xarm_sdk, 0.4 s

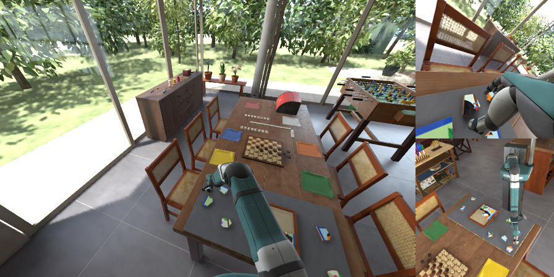R 674 241 827, 2 -2 -100, 93 37 1, 44, tips 15 7 124, 15 87 125, 6 44 74. Base. Camera 26 183 1744, 79 9 -61, 11 -99 0
arm.set_servo_cartesian([673.7, 241.0, 827.4, 179.2, 1.4, 112.0])
arm.set_gripper_position(386)
arm.move_thumb(14.8, 6.7, 124.3)
arm.move_index(15.2, 86.7, 124.9)
arm.move_middle(6.4, 43.8, 74.3)
base.move(0.0, 0.0, 0.0)

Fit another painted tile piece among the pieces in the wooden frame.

arm.set_servo_cartesian([676.8, 250.4, 823.2, 179.1, 2.0, 113.3])
arm.set_gripper_position(383)
arm.move_thumb(14.9, 6.8, 124.3)
arm.move_index(15.3, 86.1, 125.7)
arm.move_middle(6.4, 43.2, 73.7)
